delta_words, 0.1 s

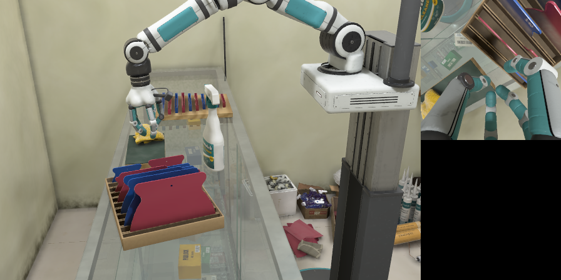R -210 520 1281, 7 100 -3, -99 6 -13, 15, tips 0 -14 147, 43 -14 147, 10 13 147, -10 13 147, -43 -14 146. Base. Camera 696, -1 40 92, 100 2 0

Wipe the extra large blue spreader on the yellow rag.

R right 12 up 8 near 50 tipnear 2 ccw 17 open 1t500500500i499500500m500500500r500500500l500500500 B500500500
